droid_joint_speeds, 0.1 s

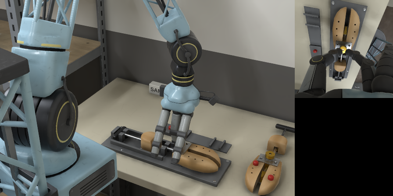R joints -22 22 -41 139 30 28 120, 454 -107 93, -1 -1 -100, -97 -26 1, 8, tips 0 -17 176, 30 120 161, 0 15 178, -30 120 161. Torso joints 470. Camera -390 -672 795, 67 55 -49, 63 -78 -1

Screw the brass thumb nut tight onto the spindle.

[0.40, -0.09, 0.46, -0.02, -0.45, -0.05, -1.50, 0.92, 0.000, 0.000, 0.000, 0.000, 0.000, 0.000, 0.000, 0.000, 0.000, 0.000, 0.000, 0.000, 0.000]
